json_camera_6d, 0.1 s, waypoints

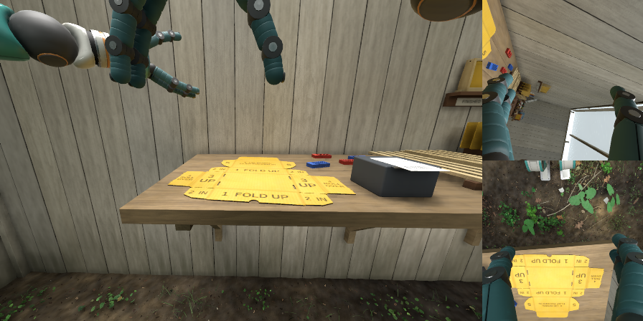R -42 -92 160, 0 97 24, -100 -2 5, 126, tips 0 -75 146, 12 74 147, -12 74 147. L -148 -248 416, 71 -23 66, -27 -96 -4, 126, tips 0 75 145, 12 -74 147, -12 -74 147. Base. Head 3 14. Camera 172, 0 -97 -24
{"right": {"position": [-0.042, -0.092, 0.160], "rotation": [-0.056, 0.242, -0.969, -0.998, -0.016, 0.054], "gripper": 0.126, "thumb": [0.000, -0.075, 0.146], "index": [0.012, 0.074, 0.147], "middle": [-0.012, 0.074, 0.147]}, "left": {"position": [-0.148, -0.248, 0.416], "rotation": [-0.647, 0.152, 0.748, -0.272, -0.961, -0.040], "gripper": 0.126, "thumb": [0.000, 0.075, 0.145], "index": [0.012, -0.074, 0.147], "middle": [-0.012, -0.074, 0.147]}, "base": [0.000, 0.000, 0.000], "head": [0.054, 0.241]}

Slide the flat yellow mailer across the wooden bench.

{"right": {"position": [-0.041, -0.092, 0.161], "rotation": [-0.054, 0.240, -0.969, -0.999, -0.013, 0.053], "gripper": 0.126, "thumb": [0.000, -0.075, 0.146], "index": [0.012, 0.074, 0.147], "middle": [-0.012, 0.074, 0.147]}, "left": {"position": [-0.150, -0.200, 0.488], "rotation": [-0.664, 0.593, 0.457, -0.532, -0.803, 0.269], "gripper": 0.126, "thumb": [0.000, 0.075, 0.145], "index": [0.012, -0.074, 0.147], "middle": [-0.012, -0.074, 0.147]}, "base": [0.000, 0.000, 0.000], "head": [0.061, 0.240]}
